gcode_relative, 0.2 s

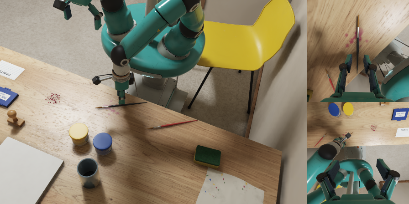R 468 -87 388, 0 0 -100, 0 -100 0, 96. L 460 42 61, 0 0 -100, -84 -55 0, 32. Camera 1091 351 968, -58 -16 -80, -37 92 9

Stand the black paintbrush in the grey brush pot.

T2 G91 G1 X0.4 Y-0.1 Z-19.2 A0.3 B-0.4 C0.5 S32.3
